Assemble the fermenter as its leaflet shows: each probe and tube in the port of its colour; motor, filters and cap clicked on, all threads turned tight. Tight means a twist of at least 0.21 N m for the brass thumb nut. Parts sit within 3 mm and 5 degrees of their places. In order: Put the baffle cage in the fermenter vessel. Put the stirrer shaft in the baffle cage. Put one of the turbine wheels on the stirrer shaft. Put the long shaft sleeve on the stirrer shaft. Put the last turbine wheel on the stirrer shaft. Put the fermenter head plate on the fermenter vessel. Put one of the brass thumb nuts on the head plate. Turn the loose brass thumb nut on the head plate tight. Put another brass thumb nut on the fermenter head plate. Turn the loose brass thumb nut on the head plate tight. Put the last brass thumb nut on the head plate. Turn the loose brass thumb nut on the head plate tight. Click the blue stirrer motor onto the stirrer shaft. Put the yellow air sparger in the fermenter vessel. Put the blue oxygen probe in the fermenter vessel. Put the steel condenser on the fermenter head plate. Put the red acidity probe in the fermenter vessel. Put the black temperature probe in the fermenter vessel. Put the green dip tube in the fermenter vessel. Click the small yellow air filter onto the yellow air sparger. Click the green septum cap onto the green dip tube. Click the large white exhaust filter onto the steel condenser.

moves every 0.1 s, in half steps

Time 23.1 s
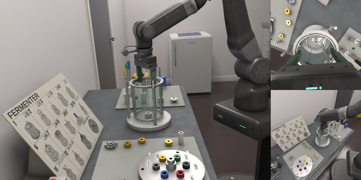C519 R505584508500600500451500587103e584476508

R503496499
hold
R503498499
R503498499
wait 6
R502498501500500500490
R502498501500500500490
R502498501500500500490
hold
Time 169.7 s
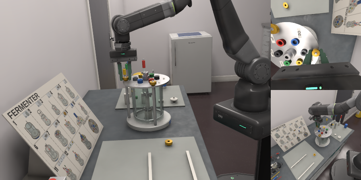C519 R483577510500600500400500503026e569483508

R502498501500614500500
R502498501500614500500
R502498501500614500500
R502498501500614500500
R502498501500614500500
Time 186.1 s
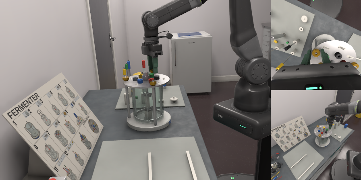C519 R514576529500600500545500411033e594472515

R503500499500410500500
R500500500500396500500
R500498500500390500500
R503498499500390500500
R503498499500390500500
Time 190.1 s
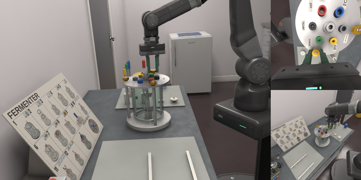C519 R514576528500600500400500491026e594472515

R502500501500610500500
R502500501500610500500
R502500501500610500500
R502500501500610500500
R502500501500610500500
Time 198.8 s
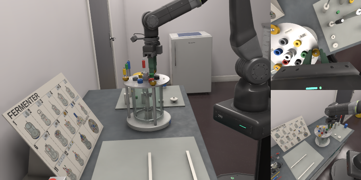C519 R514576528500600500538500592026e594472515

R504498501498612499500
R504498501498612499500
R502498501500612500500
R502498501500612500500
R502498501500610500500
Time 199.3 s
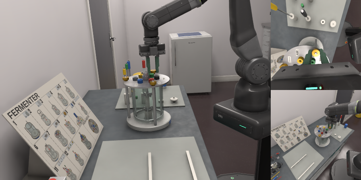C519 R514576529500600500600500504026e594472515

R502498501500610500500
R502498501500610500500
R502498501500610500500
R502498501500608500500
R502498501500590500500
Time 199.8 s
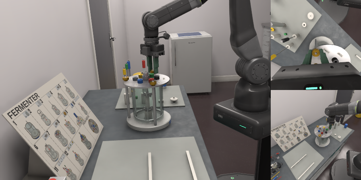C519 R514576528500600500556500417026e594472515

R502498501500566500500
R502498501500538500500
hold
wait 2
R502498501500498500510
R502498501500498500507
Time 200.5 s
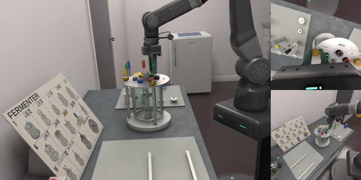C519 R514576528500600500527500404026e594472515

hold
hold
hold
hold
R503500499500486500500
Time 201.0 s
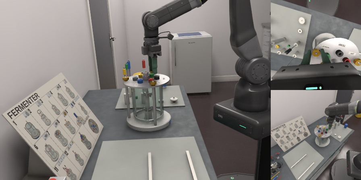C519 R514576529500600500528500404033e594472515

R503500499500464500500
R500498500500436500500
R500498500500410500500
R503500499500394500500
R503500499500390500500
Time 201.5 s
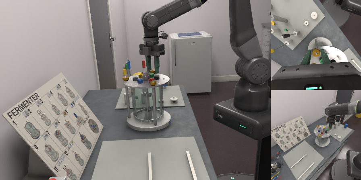C519 R514576529500600500574500433033e594472515

R503498499500390500500
R502498501500390500500
R502498501500390500500
R501500498500390500500
R501500498500390500500
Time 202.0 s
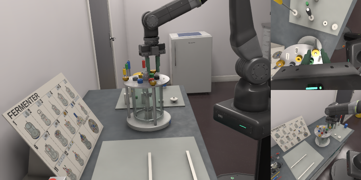C519 R514576529500600500596500528033e594472515

R503498499500390500500
R502498501500390500500
R502498501500388500500
R502500501500390500500
R503500499500390500500
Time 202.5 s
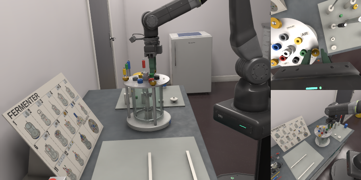C519 R514576529500600500515500599033e594472515

R503500499500390500500
R501498498499390502500
R501498498499390502500
R502498501502390501500
R502500501502390501500
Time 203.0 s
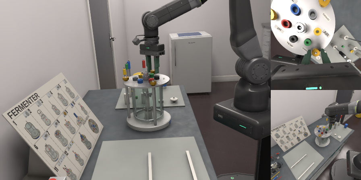C519 R514576529500600500430500571033e594472515

R503500499500390500500
R503498499500390500500
R502498501500390500500
R502498501500390500500
R501500498500390500500
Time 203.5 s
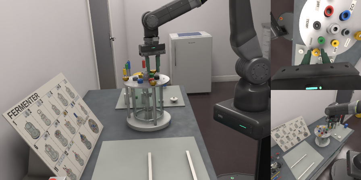C519 R514576529500600500406500467033e594472515

R501500498500388500500
R503498499500388500500
R502498501499402502500
R502498501499422502500
R503500499500448500490
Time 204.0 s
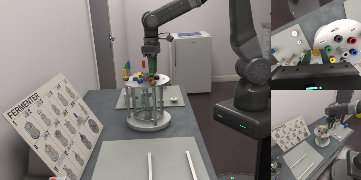C519 R514576529500600500470500405033e594472515

R503500499500476500500
hold
hold
hold
hold
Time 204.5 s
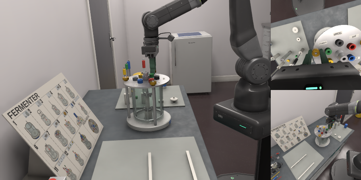C519 R514576528500600499480499402027e594472515

R502498501502514501500
R502498501502538501495
R502498501500566500500
R501498503500590500500
R501498503500606500500
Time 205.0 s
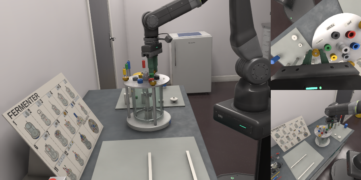C519 R514576528500600500439500421026e594472515

R501498503500610500500
R501498503500612500500
R501498503500612500500
R501498503500610500500
R501498503500610500500
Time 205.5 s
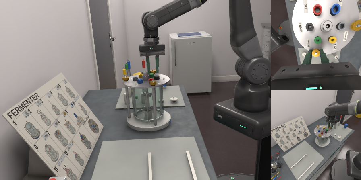C519 R514576528500600500400500501026e594472515

R503498503500612500500
R503498503500612500500
R503498503500612500500
R504498501501612498500
R504498501501610498500
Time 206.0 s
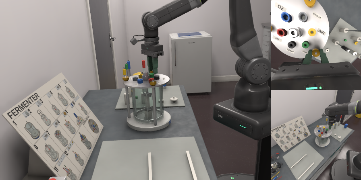C519 R514576528500600500458500591026e594472515

R504498501500610500500
R504498501500612500500
R504498501500612500500
R504498501500612500500
R504498501500610500500
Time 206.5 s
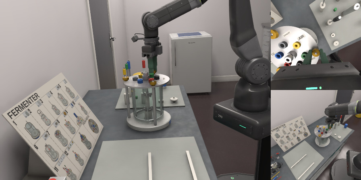C519 R514577528500600500556500583026e594472515

R504498501500610500500
R504498501500612500500
R502498501500612500500
R502498501500612500500
R502498501500610500500
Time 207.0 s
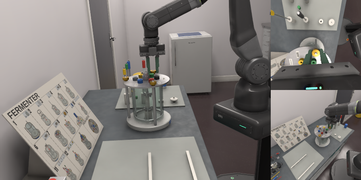C519 R514577529500600500600500494026e594472515

R502498501500610500500
R502498501500610500500
R502498501500610500500
R502498501500600500500
R502498501500580500500
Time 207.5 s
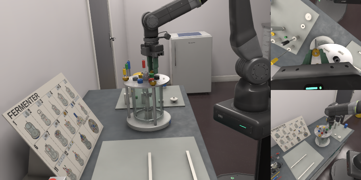C519 R514577528500600500549500413026e594472515

R502498501500552500500
R502498501500524500500
hold
hold
R502498501500498500510
R502498501500498500507
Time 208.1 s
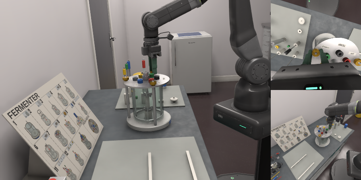C519 R514577528500600500527500404026e594472515

hold
hold
R502498501500496500500
R503500499500474500500
R501500498500448500500
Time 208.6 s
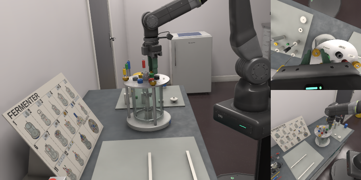C519 R514577529500600500540500408033e594472515

R501500498500422500500
R502498501499402502500
R502498501499392502500
R503498499500390500500
R501500498500388500500
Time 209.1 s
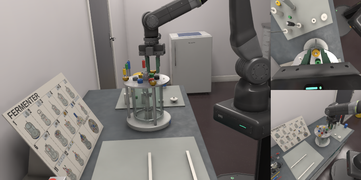C519 R514576529500600500597500478033e594472515

R503500499500388500500
R502498501500390500500
R503498499500390500500
R503500499500390500500
R503500499500390500500
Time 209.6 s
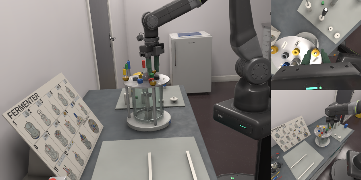C519 R514577529500600500576500565033e594472515

R500498500500390500500
R500498500500390500500
R502500501500390500500
R503500499500390500500
R503498499500390500500
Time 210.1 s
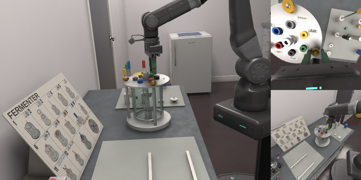C519 R514577529501600500474500597033e593472515

R503498499499390502500
R502498501499390502500
R502498501502390501500
R501500498502390501500
R501500498500390500500
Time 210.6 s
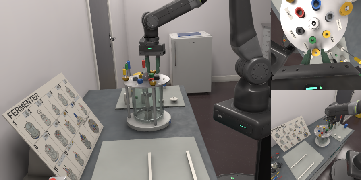C519 R514577529500600500404500528033e594472515

R503500499500390500500
R502498501500390500500
R503498499500390500500
R503498499500390500500
R503500499500390500500
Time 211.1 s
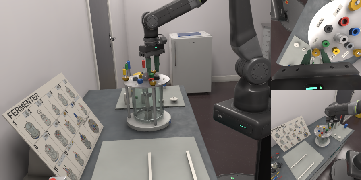C519 R514576529500600500427500432033e594472515

R502500501500392500500
R500500500499410502500
R500498500499434502486
R503498499500462500500
hold
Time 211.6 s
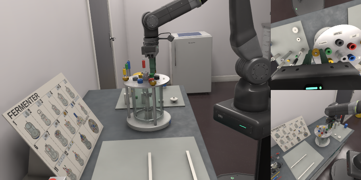C519 R514577528500600500480500402026e594472515

hold
R502498501500506500500
R502498501500526500500
R502498501500552500490
R502498501500582500500
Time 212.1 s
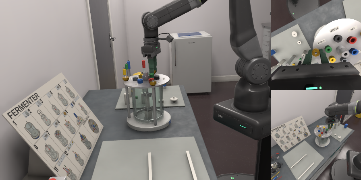C519 R514577528500600500455500411026e594472515

R502500501500604500500
R502500501500612500500
R502500501500614500500
R502500501500614500500
R502500501500614500500
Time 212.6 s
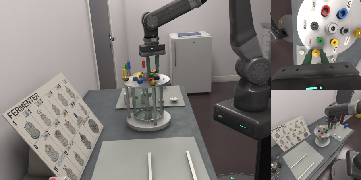C519 R514577528500600500401500484026e594472515

R502500501500614500500
R502500501500612500500
R502500501500612500500
R502500501500614500500
R502500501500614500500
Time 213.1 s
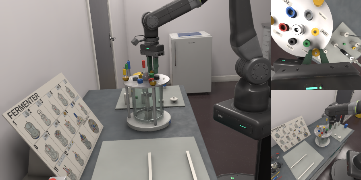C519 R514577528500600500446500584026e594472515

R502500501500614500500
R502500501500614500500
R502500501500614500500
R502500501500614500500
R502500501500614500500
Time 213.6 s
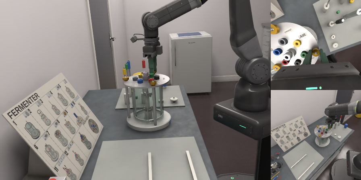C519 R514577528500600500547500588026e594472515

R502500501500614500500
R502500501500614500500
R502500501500612500500
R502500501500610500500
R502500501500594500500
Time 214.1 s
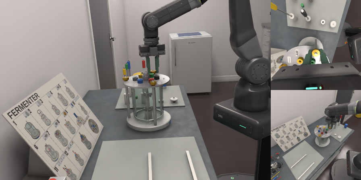C519 R514577529500600500600500507027e594472515

R502500501500574500500
R503500499500544500500
hold
hold
R503498499500508500500
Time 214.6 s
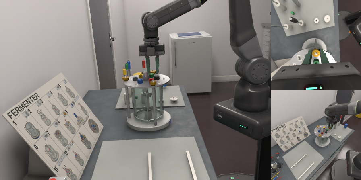C519 R514577529500600500598500481027e594472515

R503498499500516500500
R502498501500520500500
R502498501500520500500
hold
hold
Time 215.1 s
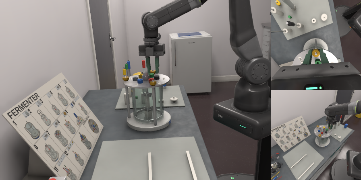C519 R514577529500600500595500468026e594472515

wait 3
R501498496
hold
hold
R501498496499510502500
R501498496499518502500
R501498498500520500500
R503498499500520500500
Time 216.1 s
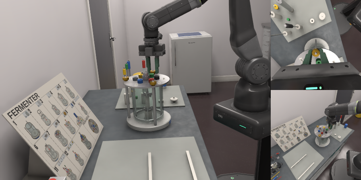C519 R514577528500600500592500460026e594472515

hold
hold
R503498499500506500500
hold
hold
R503498499500504500510
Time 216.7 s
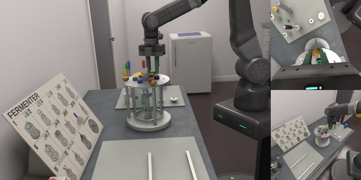C519 R514577528500600500590500456026e594472515

R503498499500504500507
hold
hold
hold
hold
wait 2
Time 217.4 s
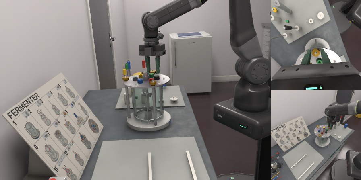C519 R514577528500600500589500455033e594472515

R502482501
R502462501
R504446506500496500500
R506442517500492500527
R510466545500482500500
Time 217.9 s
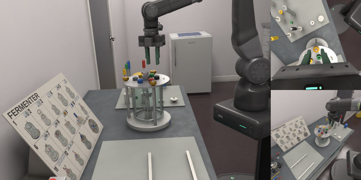C519 R515566531500600500591500459033e598471516

R515496572500472500500
R519516589500466500500
R521524594500464500500
R522528597500464500500
R521532596502462501500
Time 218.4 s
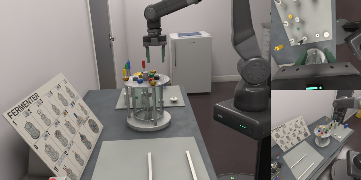C519 R520571556500600499599500490060e597471522

R521536596502462501500
R521540596502462501500
R521540596503462499500
R521540594503462499500
R521540594500464500500
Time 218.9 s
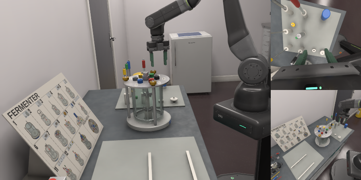C519 R525581579500600500598500522060e589475532

R521540594500464500500
R521540594502462501500
R520540592502462501500
R519538585502466501500
R516534575502470501500
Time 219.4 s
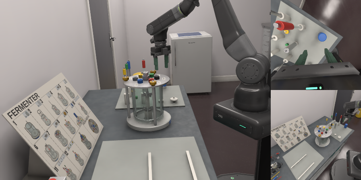C519 R531593607500600499583501555060e581481547

R515526562502476501500
R512518547501480498500
R507512531501486498500
R504508517502492501500
R503502508
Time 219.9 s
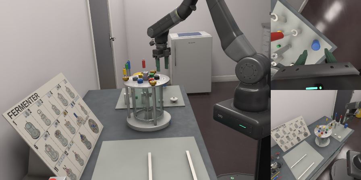C519 R533597617500600500575500566060e578486555

hold
hold
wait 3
R500500496
hold
hold
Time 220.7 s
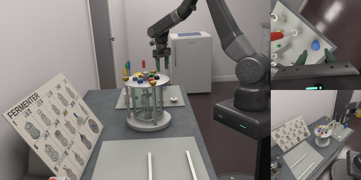C519 R533598617500600500575500566060e578486555

R501498498
hold
R501500498
R501516498
R501536498
R501560498
R501574498
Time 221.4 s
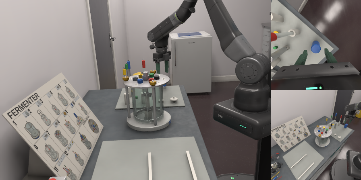C519 R533605617500600500575500566060e575488558

R501566498
R501546498500500500500
R501528498
R501516498
hold
